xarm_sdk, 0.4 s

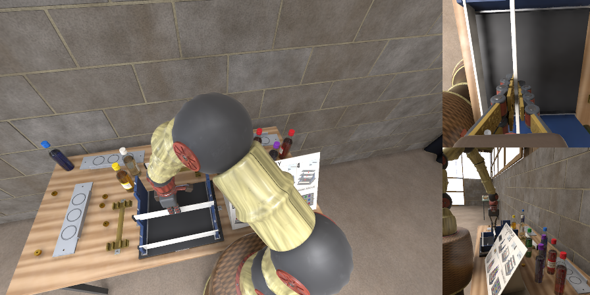R 430 156 902, 0 1 -100, 95 -31 -1, 5. Base. Camera 42 155 1722, 55 -32 -77, -50 -87 0
arm.set_servo_cartesian([429.7, 155.9, 901.6, -179.7, -0.3, 71.9])
arm.set_gripper_position(29)
base.move(0.0, 0.0, 0.0)

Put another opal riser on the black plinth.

arm.set_servo_cartesian([430.6, 155.5, 872.4, -179.8, -0.4, 72.0])
arm.set_gripper_position(0)
base.move(0.1, 0.0, 0.0)
